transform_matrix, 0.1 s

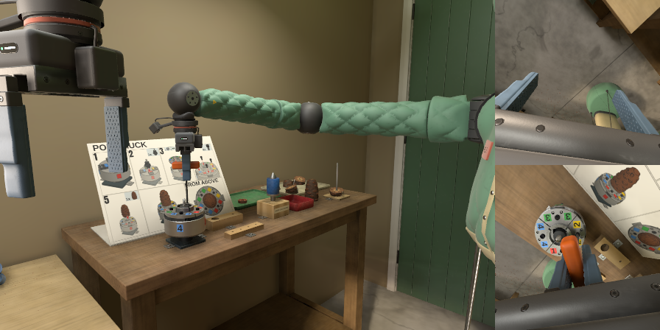R 881 7 178, 0 0 -100, 41 -91 0, 15. L 705 566 295, 0 0 -100, 0 -100 0, 110. Base. Camera 447 827 350, 30 -94 -16, -95 -30 -1
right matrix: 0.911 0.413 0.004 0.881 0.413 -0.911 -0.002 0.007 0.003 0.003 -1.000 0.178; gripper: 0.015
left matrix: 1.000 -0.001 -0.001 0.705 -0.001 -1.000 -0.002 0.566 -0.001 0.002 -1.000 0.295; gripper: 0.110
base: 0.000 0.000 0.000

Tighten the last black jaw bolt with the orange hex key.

right matrix: 0.968 0.252 0.001 0.881 0.252 -0.968 0.001 0.008 0.001 -0.001 -1.000 0.178; gripper: 0.006
left matrix: 1.000 0.000 -0.001 0.705 0.000 -1.000 -0.003 0.567 -0.001 0.003 -1.000 0.295
